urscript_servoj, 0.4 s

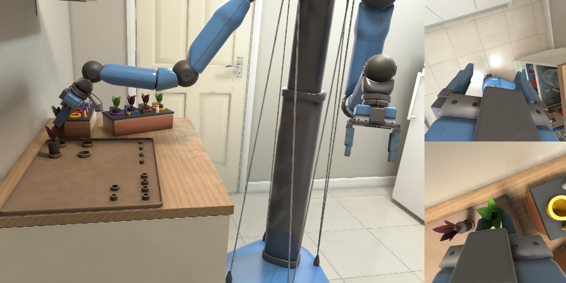R joints 54 27 69 -6 -62 11, 440 -752 101, 25 -52 -82, -90 -43 0, 28. L joints 10 -10 136 0 -104 0, 410 273 177, 37 7 -93, 17 -99 -1, 94. Torso joints 787. Base. Camera 1378 248 495, -87 -37 -33, -41 91 5
servoj([0.9464, 0.4778, 1.2064, -0.1103, -1.0823, 0.1998]) # right
rq_move(180) # right
servoj([0.1680, -0.1765, 2.3774, -0.0074, -1.8174, 0.0009]) # left
rq_move(0) # left
set_torso([0.787])
set_base([0.000, 0.000, 0.0000])

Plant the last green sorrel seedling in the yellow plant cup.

servoj([1.0840, 0.4609, 1.3882, -0.0207, -1.2390, 0.0409]) # right
rq_move(185) # right
set_base([0.000, 0.000, -0.0001])
